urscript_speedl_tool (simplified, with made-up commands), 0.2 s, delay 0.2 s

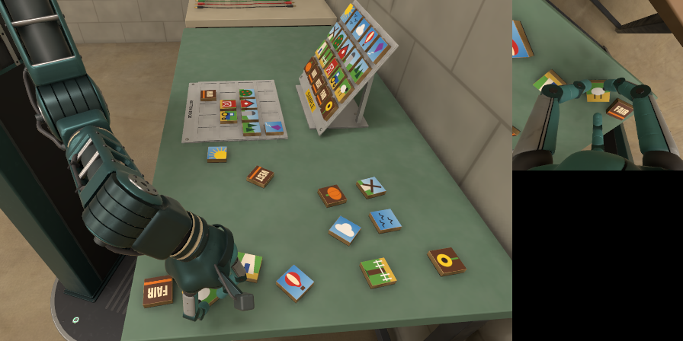R -70 512 244, 0 100 0, -98 0 -21, 52, tips 0 -20 152, 17 10 152, -55 32 153. Base. Camera 1378, 1 69 72, 100 -1 0

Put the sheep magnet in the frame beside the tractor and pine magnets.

speedl(in_tool([0.001, 0.001, 0.005, 0.00, 0.00, 0.00]), a=5)
rq_move(164)
set_thumb([0.000, 0.000, 0.000])
set_index([0.000, 0.000, 0.000])
set_middle([0.000, 0.000, 0.000])
set_base([0.000, 0.000, 0.00])
